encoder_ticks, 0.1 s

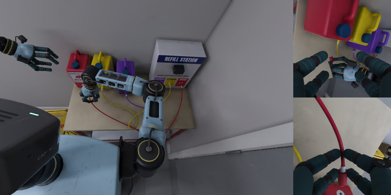R joints 73 16 -87 92 -97 76 138, 412 60 105, -9 25 -96, -44 86 27, 2, tips 19 -9 130, 19 9 130, -19 14 131, -19 -12 131. L joints 126 65 -123 102 -47 59 -50, 504 201 301, 18 -61 -77, 22 -74 64, 44, tips 19 30 131, 19 -30 131, -19 -30 131, -19 30 131. Torso joints 702. Base. Camera 56 -185 841, 45 -11 -89, -3 -99 11
2884,2231,1053,3098,942,2909,3619,2,19,-9,130,19,9,130,-19,14,131,-19,-12,131,3479,2791,654,3212,1514,2718,1484,44,19,30,131,19,-30,131,-19,-30,131,-19,30,131,702,0,0,2048

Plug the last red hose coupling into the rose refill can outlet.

2854,2192,1059,3031,907,2844,3706,0,19,12,118,19,-20,111,-19,-19,111,-19,20,111,3479,2791,654,3212,1514,2718,1484,44,19,30,131,19,-30,131,-19,-30,131,-19,30,131,702,0,0,2048
